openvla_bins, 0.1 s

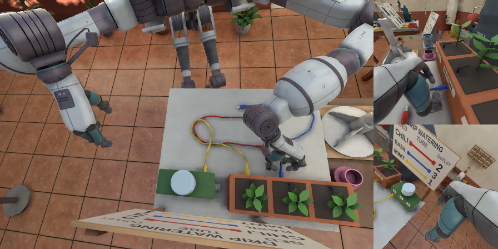R -223 6 516, 15 34 93, 16 92 -36, 56, tips 22 3 154, 22 105 154, 8 55 93. L 353 168 688, 5 76 65, -100 1 6, 14, tips 24 -34 135, 26 -83 135, 9 -54 92. Base. Camera 792, -14 -34 -93

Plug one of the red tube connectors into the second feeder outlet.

141 129 134 129 132 129 94 128 130 127 129 126 124 128 128 128 128 119 122 129 129 131 28 127 128 128 128 128 128 128 128 128 128 128 128
